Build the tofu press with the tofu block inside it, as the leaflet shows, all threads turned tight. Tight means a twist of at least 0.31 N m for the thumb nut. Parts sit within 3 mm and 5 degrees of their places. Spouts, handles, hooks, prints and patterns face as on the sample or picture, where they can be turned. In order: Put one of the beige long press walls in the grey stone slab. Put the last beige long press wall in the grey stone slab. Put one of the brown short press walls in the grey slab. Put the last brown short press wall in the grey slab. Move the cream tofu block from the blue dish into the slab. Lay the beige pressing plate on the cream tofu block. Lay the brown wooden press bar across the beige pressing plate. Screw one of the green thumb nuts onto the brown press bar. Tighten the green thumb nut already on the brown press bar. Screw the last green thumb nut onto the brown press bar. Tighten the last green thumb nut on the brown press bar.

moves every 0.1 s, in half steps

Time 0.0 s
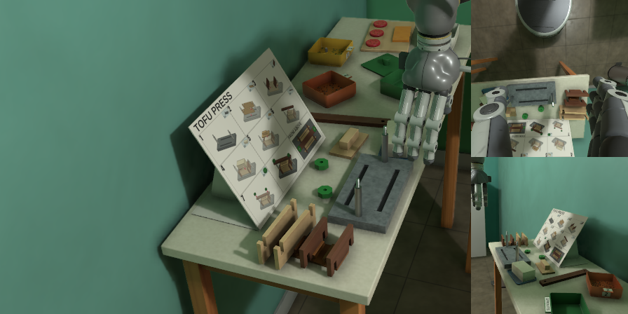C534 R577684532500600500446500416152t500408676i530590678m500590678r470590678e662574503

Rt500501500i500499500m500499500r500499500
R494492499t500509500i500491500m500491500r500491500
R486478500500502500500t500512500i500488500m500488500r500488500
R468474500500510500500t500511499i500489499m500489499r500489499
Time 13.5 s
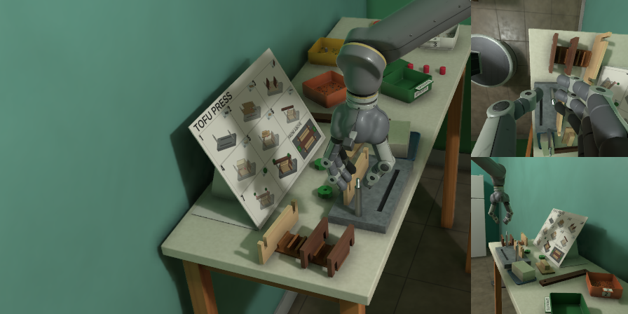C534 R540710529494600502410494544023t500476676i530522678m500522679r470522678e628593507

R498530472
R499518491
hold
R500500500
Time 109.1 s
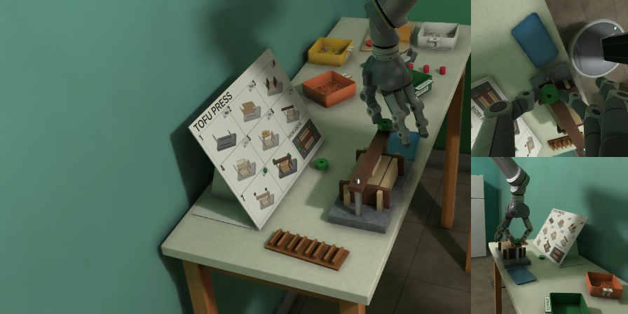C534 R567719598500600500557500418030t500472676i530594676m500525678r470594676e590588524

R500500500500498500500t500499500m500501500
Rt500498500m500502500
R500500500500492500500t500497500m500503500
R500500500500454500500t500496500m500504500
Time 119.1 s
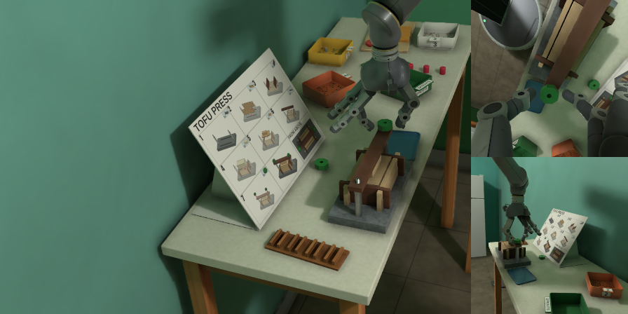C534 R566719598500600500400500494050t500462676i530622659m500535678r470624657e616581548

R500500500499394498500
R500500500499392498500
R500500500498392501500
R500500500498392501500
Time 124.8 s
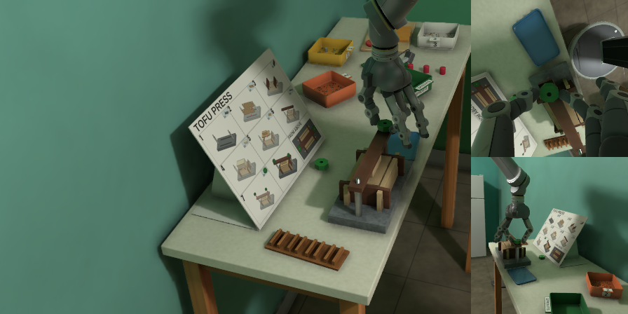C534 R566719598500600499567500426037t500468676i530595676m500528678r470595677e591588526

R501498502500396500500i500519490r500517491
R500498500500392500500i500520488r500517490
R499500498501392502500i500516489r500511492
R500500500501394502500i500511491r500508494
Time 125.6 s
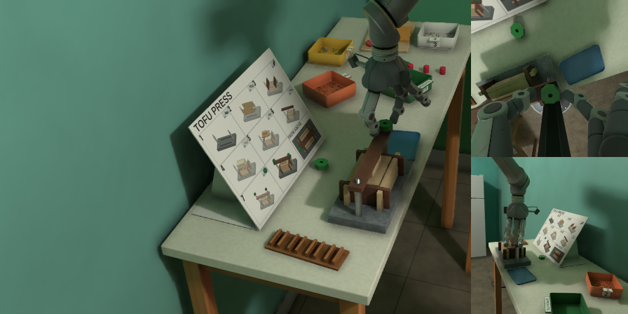C534 R566719598500600500569500573050t500462676i530623659m500535678r470623659e604582537

R502498499500392500500i500503498
R500500500500394500500r500501499
R500500500500394500500i500502498
R500500500498392501500
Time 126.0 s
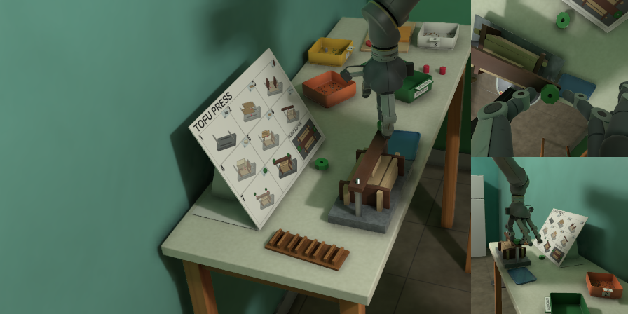C534 R566719598500600500493500600050t500462676i530625657m500535678r470624657e609581541

R502500499498392501500
R501500502500392500500
R500498500500392500500
R500498500500392500500
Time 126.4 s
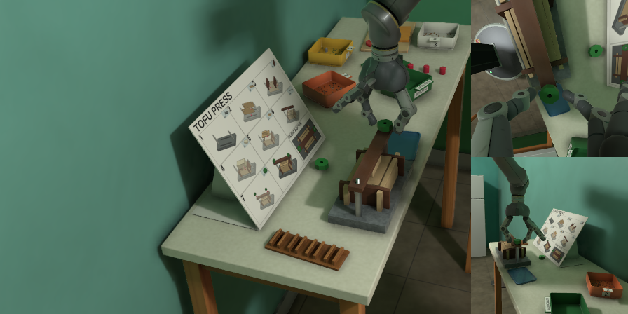C534 R566719598500600500428500570050t500462676i530625657m500535678r470625657e614581545

R500500500500392500500
R500500500498394501500
R500500500498394501500
R501500502500392500500
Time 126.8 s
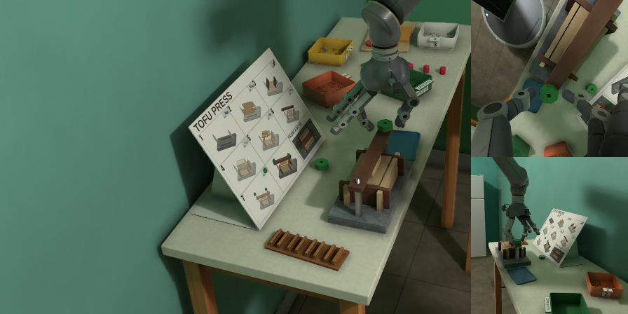C534 R566719598500600499401500484050t500462676i530625657m500535678r470625657e618581549

R500500500500392500500
R500500500500392500500
R500500500500392500500
R500500500500392500500
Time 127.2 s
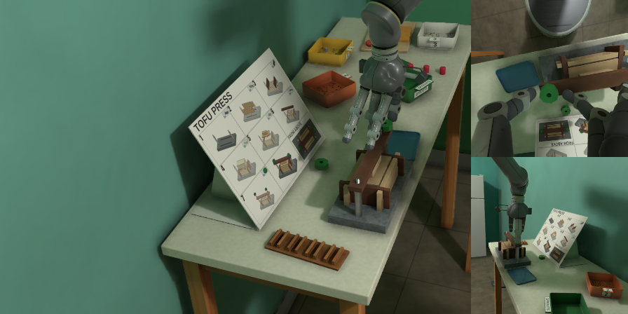C534 R566719598500600500445500416050t500462676i530625657m500535678r470625657e622581553

R500500500498392501500
R500500500498392501500
R501500502500394500500
R500500500500400500500
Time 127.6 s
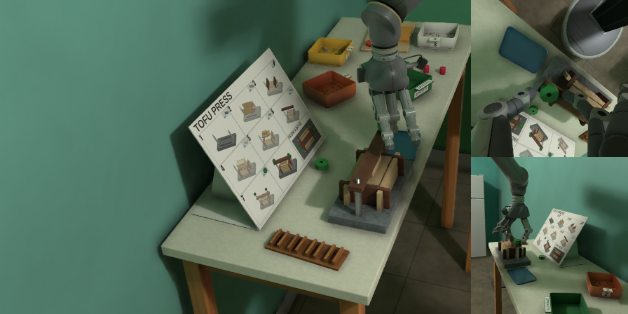C534 R566719598500600500525499403050t500462676i530625657m500535678r470625657e626582557

R500500500500438500500
R500500500
R499500498500498500500
hold
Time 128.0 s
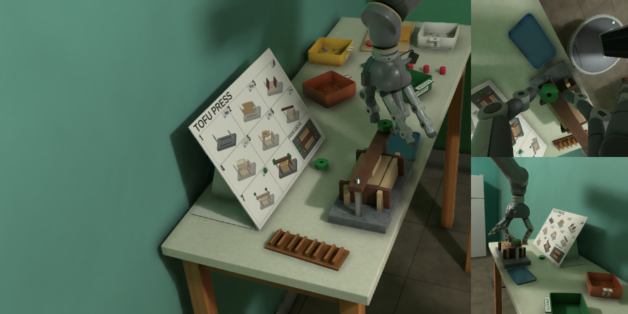C534 R566719598500600500551500414050t500462676i530625657m500535678r470625657e627583559

R500500500
Rt500504500m500496500
R501500502501502502500t500512500m500488500
Rt500512500
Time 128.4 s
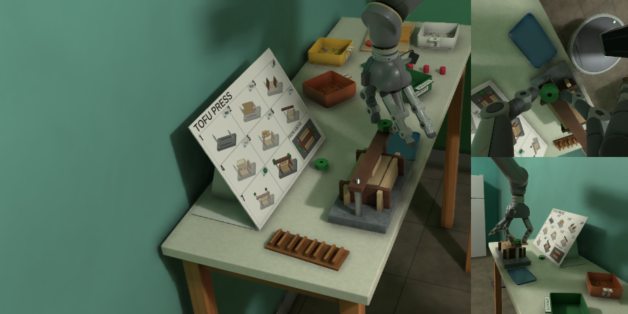C534 R566719598500600500550500413037t500468676i530625657m500529678r470625657e627583559

R503500501500502500500t500508498i500498502m500489497r500498502
R502500499500510500500t500516494i500493506m500476490r500494505
R502502499500546500500t500525489i500493506m500462481r500493506
R500500500500582500500i500492506m500464483r500492506
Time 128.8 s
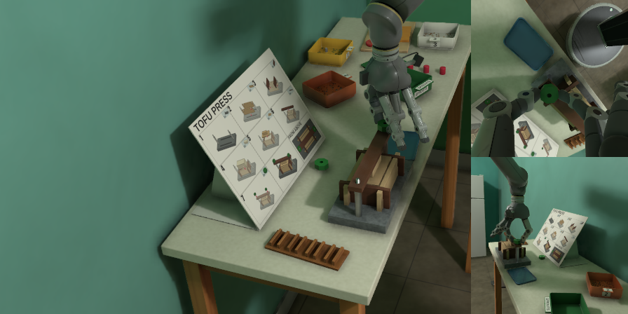C534 R566719598500600500536500407030t500472675i530620661m500525677r470620661e627582558

R500500500500602500500t500527489i500492506m500461482r500492506
R502500499500608500500t500527489i500492506m500460481r500492506
R502500499500606500500i500492505r500492505
R502502499500606500500i500492505r500492505
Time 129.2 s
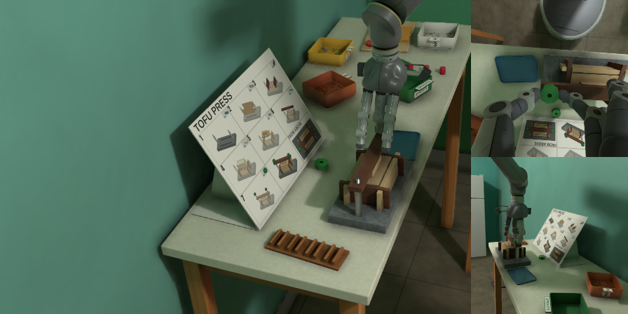C534 R566720598500600500450500414030t500472675i530609669m500525677r470609669e622582554

R502502499500606500500i500492505r500492505
R502502499500606500500i500492505r500492505
R502502499500608500500i500493504r500492504
R502502499498606501500
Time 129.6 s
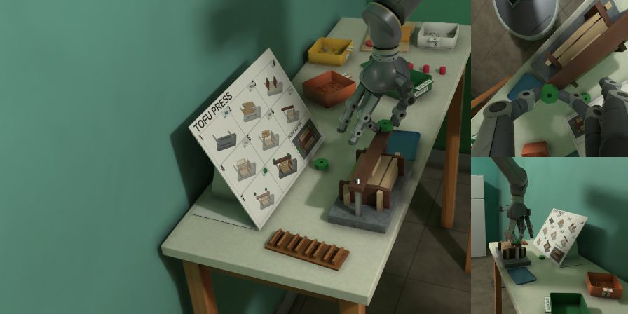C534 R566720598500600500405500468030t500473675i530601674m500525677r470601674e618581550

R502502499498606501500
R500502500500606500500r500496501
R499502498499606498500
R499502498500606500500
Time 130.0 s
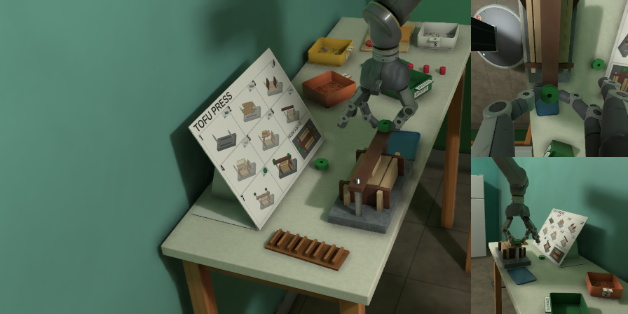C534 R566720598500600500417500556030t500473675i530599675m500525677r470594676e614581547

R500502500500606500500
R500502500500606500500
R499502498500606500500
R500502500500608500500
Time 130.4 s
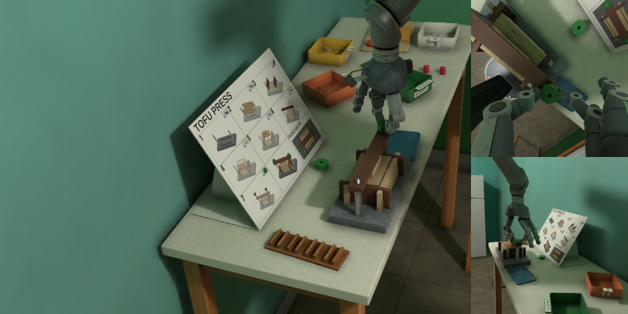C534 R567720598500600500483500599030t500473675i530599675m500526677r470594676e610581542

R500502500500608500500
R500502500500602500500
R500502500498578501500
R500500500500462500500
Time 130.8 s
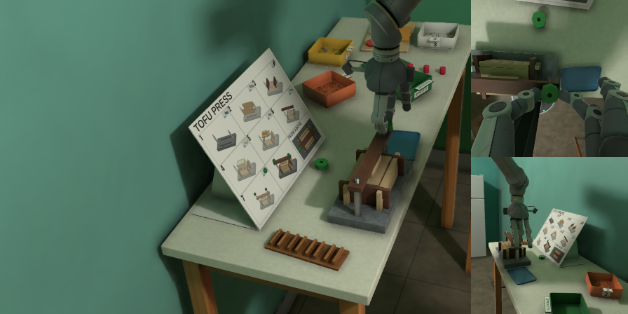C534 R567720598499600500539500592031t500472675i530599675m500526677r470594676e606582539

hold
hold
hold
hold
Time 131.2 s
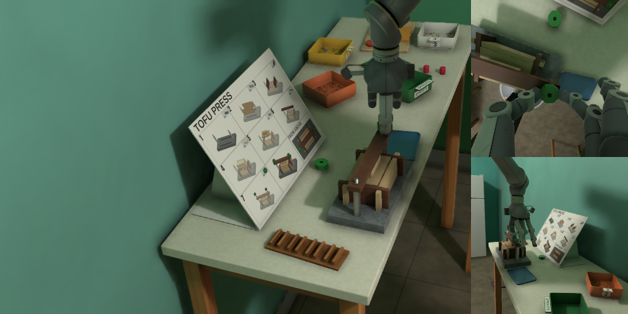C534 R566720598500600501516499599029t500473675i530599675m500525677r470594676e608581540

R500502500500510500500t500525490i500499500m500463482
R500502500500520500500t500524491m500464484
R500502500500514500500i500498500
Ri500497501m500464484
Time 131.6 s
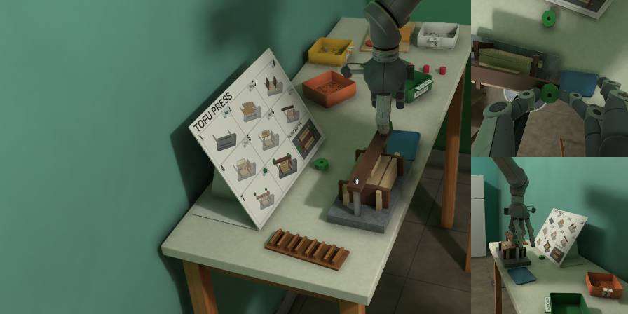C534 R566720598500600501526499597029t500473675i530596676m500525677r470594676e607582540

hold
hold
R500502500498516501500t500523491m500465484
R500502500498530501500m500465485
R500502500500522500500
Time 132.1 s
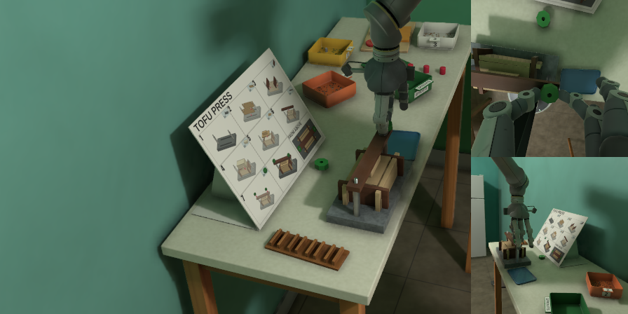C534 R567720598499600500535500594030t500472675i530595676m500526677r470594676e607582539

Rm500464484
Rt500524491
hold
hold
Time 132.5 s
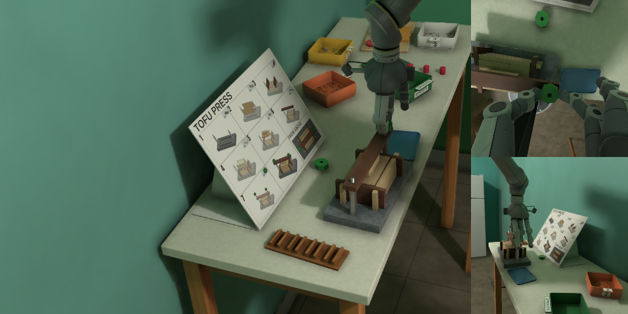C534 R567720598499600501537499593030t500472675i530595676m500525677r470594676e607582539

hold
Rt500518494m500472489
R498500501t500506498m500490497
Rt500499500m500501500
R498498501t500498500m500502500
R498486501t500497500m500503500
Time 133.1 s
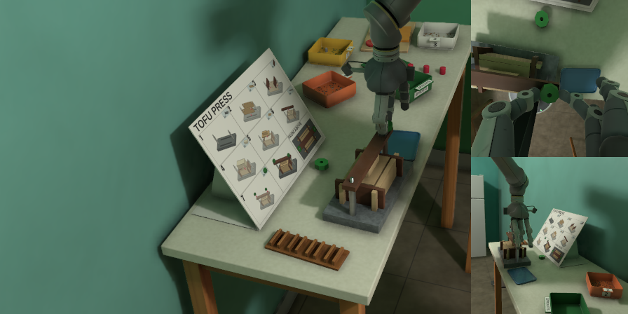C534 R566719598499600501538499593034t500470675i530595676m500528678r470594676e607582539

R497470502500504500500t500496500m500503500
R483456504500506500500t500491500i500514492m500508500r500514493
R461454507500510500500t500493500i500517491r500517491
R431466513499514498500i500517490r500521488
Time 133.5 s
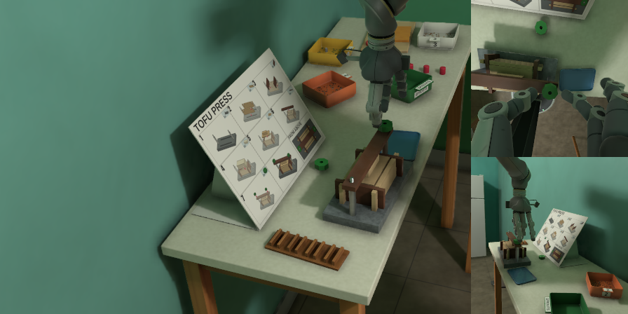C534 R562711599499600501542499591048t500463675i530606671m500535678r470605671e608580536

R410482518499520498500i500515490r500514490
R402496520500522500500i500513490r500512491
R403510518498524501500i500510492r500508493
R412532517498524501500
